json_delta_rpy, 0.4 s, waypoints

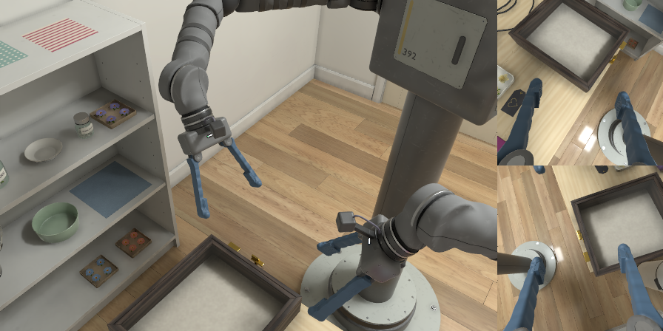R 595 -95 193, 0 56 -83, 100 2 1, 124. L 585 163 180, 35 -45 -82, -79 -61 0, 124. Camera 988 433 878, -48 -57 -67, -77 64 1

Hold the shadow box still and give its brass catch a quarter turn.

{"done": true}
